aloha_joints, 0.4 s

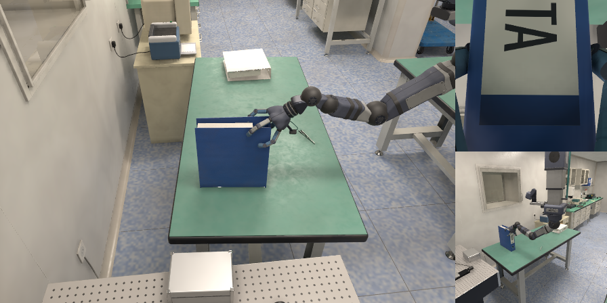R joints 17 47 68 7 -64 -49, 683 -233 270, 72 -28 -63, 67 51 54, 98, tips 0 -61 146, 54 6 146, 5 53 147, -52 -7 146. Torso joints 426. Base. Camera 1158 713 1049, -27 -72 -64, -93 36 0
[0.299, 0.823, 1.182, 0.115, -1.117, -0.856, 0.65, 0.000, -0.061, 0.146, 0.054, 0.006, 0.146, 0.005, 0.053, 0.147, -0.052, -0.007, 0.146, 0.426, 0.000, 0.000, 0.000]

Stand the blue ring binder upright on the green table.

[0.298, 0.811, 1.188, 0.116, -1.100, -0.856, 0.55, 0.002, -0.031, 0.143, 0.012, -0.023, 0.131, -0.023, 0.013, 0.132, -0.010, 0.022, 0.130, 0.426, 0.000, 0.000, 0.000]
